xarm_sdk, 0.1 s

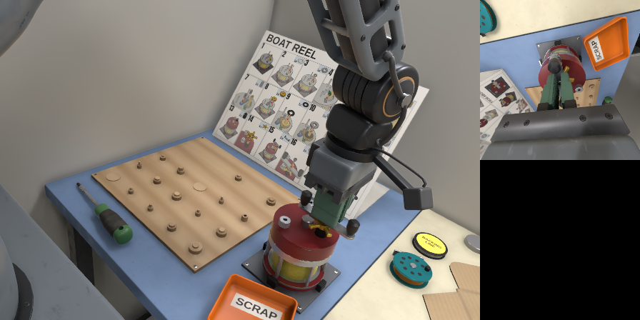R 484 -142 137, 0 0 -100, -100 4 0, 8. Base. Camera 58 -277 455, 70 49 -52, 64 -75 15
arm.set_servo_cartesian([484.0, -142.1, 137.0, 179.8, 0.0, -92.2])
arm.set_gripper_position(75)
base.move(0.0, 0.0, 0.0)

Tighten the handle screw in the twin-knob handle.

arm.set_servo_cartesian([485.0, -141.6, 137.0, 179.8, 0.0, -119.6])
arm.set_gripper_position(54)
base.move(0.2, 0.0, 0.0)
